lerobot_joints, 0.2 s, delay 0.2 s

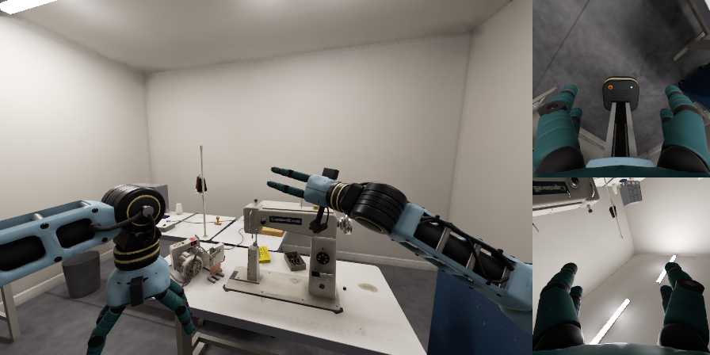R joints -22 92 58 123 52 -43 -23, 534 -347 548, 100 7 7, -8 95 29, 112, tips 19 -66 131, 19 66 131, -19 66 131, -19 -66 131. L joints 120 9 -97 70 -61 98 -28, 475 -2 325, 0 0 -100, 0 -100 0, 112, tips 19 66 131, 19 -66 131, -19 -66 131, -19 66 131. Torso joints 625. Base. Head -29 7. Camera 134 -47 627, 87 -48 -13, -48 -88 0
{"right_j1.pos": -21.7, "right_j2.pos": 91.9, "right_j3.pos": 58.3, "right_j4.pos": 123.0, "right_j5.pos": 52.5, "right_j6.pos": -42.7, "right_j7.pos": -23.1, "right_grip.pos": 100, "right_thumb_x.pos": 18.6, "right_thumb_y.pos": -66.0, "right_thumb_z.pos": 131.1, "right_index_x.pos": 18.6, "right_index_y.pos": 66.0, "right_index_z.pos": 131.1, "right_middle_x.pos": -18.6, "right_middle_y.pos": 66.0, "right_middle_z.pos": 131.1, "right_ring_x.pos": -18.6, "right_ring_y.pos": -65.9, "right_ring_z.pos": 131.1, "left_j1.pos": 120.3, "left_j2.pos": 9.1, "left_j3.pos": -96.8, "left_j4.pos": 70.5, "left_j5.pos": -61.2, "left_j6.pos": 98.3, "left_j7.pos": -28.2, "left_grip.pos": 100, "left_thumb_x.pos": 18.6, "left_thumb_y.pos": 66.1, "left_thumb_z.pos": 131.0, "left_index_x.pos": 18.6, "left_index_y.pos": -66.1, "left_index_z.pos": 131.0, "left_middle_x.pos": -18.6, "left_middle_y.pos": -66.1, "left_middle_z.pos": 131.0, "left_ring_x.pos": -18.6, "left_ring_y.pos": 66.1, "left_ring_z.pos": 131.0, "t1.pos": 625.0, "forward.pos": 0.0, "left.pos": 0.0, "turn_left.pos": 0.0, "pan.pos": -28.6, "tilt.pos": 7.3}

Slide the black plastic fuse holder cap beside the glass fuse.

{"right_j1.pos": -17.1, "right_j2.pos": 86.6, "right_j3.pos": 65.8, "right_j4.pos": 126.6, "right_j5.pos": 71.5, "right_j6.pos": -88.1, "right_j7.pos": -77.6, "right_grip.pos": 100, "right_thumb_x.pos": 18.6, "right_thumb_y.pos": -65.8, "right_thumb_z.pos": 131.2, "right_index_x.pos": 18.6, "right_index_y.pos": 65.7, "right_index_z.pos": 131.2, "right_middle_x.pos": -18.6, "right_middle_y.pos": 65.7, "right_middle_z.pos": 131.2, "right_ring_x.pos": -18.6, "right_ring_y.pos": -65.7, "right_ring_z.pos": 131.2, "left_j1.pos": 120.3, "left_j2.pos": 8.9, "left_j3.pos": -96.8, "left_j4.pos": 70.3, "left_j5.pos": -61.2, "left_j6.pos": 98.4, "left_j7.pos": -28.3, "left_grip.pos": 100, "left_thumb_x.pos": 18.6, "left_thumb_y.pos": 66.1, "left_thumb_z.pos": 131.0, "left_index_x.pos": 18.6, "left_index_y.pos": -66.1, "left_index_z.pos": 131.0, "left_middle_x.pos": -18.6, "left_middle_y.pos": -66.1, "left_middle_z.pos": 131.0, "left_ring_x.pos": -18.6, "left_ring_y.pos": 66.1, "left_ring_z.pos": 131.0, "t1.pos": 624.7, "forward.pos": 0.0, "left.pos": 0.0, "turn_left.pos": 0.0, "pan.pos": -28.6, "tilt.pos": 7.3}
